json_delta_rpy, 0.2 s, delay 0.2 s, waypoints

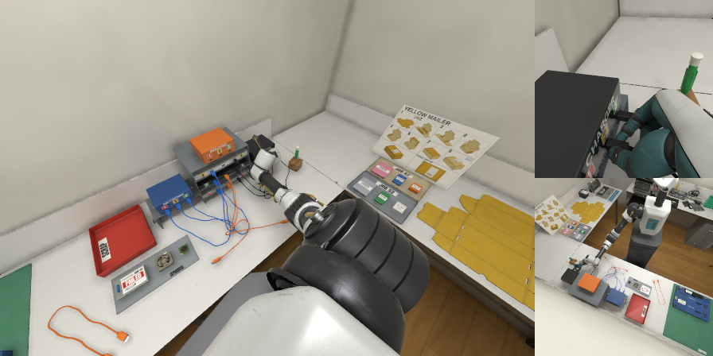R 514 -621 100, 60 -15 -78, -24 -97 1, 0, tips 18 37 124, 16 58 125, 7 45 63, -10 43 56, -22 42 51. Base. Head -50 48. Camera 43 -66 748, 43 -51 -75, -77 -64 0

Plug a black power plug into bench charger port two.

{"arm": {"position": {"x": 1.3, "y": -1.5, "z": 0.0}, "rotation": {"roll": 0.1, "pitch": -0.2, "yaw": -1.0}, "grip": 0.05, "thumb": {"thumb_x": 0.3, "thumb_y": -4.5, "thumb_z": 0.2}, "index": {"index_x": 0.1, "index_y": 4.8, "index_z": 0.5}, "middle": {"middle_x": -0.1, "middle_y": 0.0, "middle_z": -0.9}, "ring": {"ring_x": 0.0, "ring_y": -0.3, "ring_z": 0.4}, "little": {"little_x": 0.3, "little_y": 0.0, "little_z": -0.1}}, "head": {"pan": 0.2, "tilt": 0.0}}
